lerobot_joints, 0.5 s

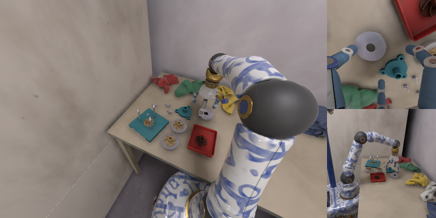R joints -1 15 1 95 0 70 -101, 497 16 80, 0 1 -100, -23 97 1, 108, tips 0 -62 147, 54 31 147, -53 31 147. Torso joints 349. Base. Camera 19 163 553, 67 10 -73, 15 -99 0
{"j1.pos": -1.0, "j2.pos": 14.7, "j3.pos": 1.1, "j4.pos": 95.0, "j5.pos": 0.0, "j6.pos": 70.4, "j7.pos": -101.0, "grip.pos": 76, "thumb_x.pos": 0.0, "thumb_y.pos": -62.0, "thumb_z.pos": 146.8, "index_x.pos": 53.7, "index_y.pos": 30.8, "index_z.pos": 146.9, "middle_x.pos": -53.2, "middle_y.pos": 30.7, "middle_z.pos": 146.7, "t1.pos": 349.1, "forward.pos": 0.0, "left.pos": 0.0, "turn_left.pos": 0.0}

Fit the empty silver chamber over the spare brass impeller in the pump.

{"j1.pos": 1.7, "j2.pos": 16.7, "j3.pos": 0.0, "j4.pos": 95.4, "j5.pos": -0.3, "j6.pos": 67.4, "j7.pos": -105.5, "grip.pos": 76, "thumb_x.pos": 0.0, "thumb_y.pos": -61.5, "thumb_z.pos": 146.7, "index_x.pos": 53.4, "index_y.pos": 30.6, "index_z.pos": 146.9, "middle_x.pos": -53.5, "middle_y.pos": 30.8, "middle_z.pos": 146.6, "t1.pos": 349.1, "forward.pos": 0.0, "left.pos": 0.0, "turn_left.pos": 0.0}
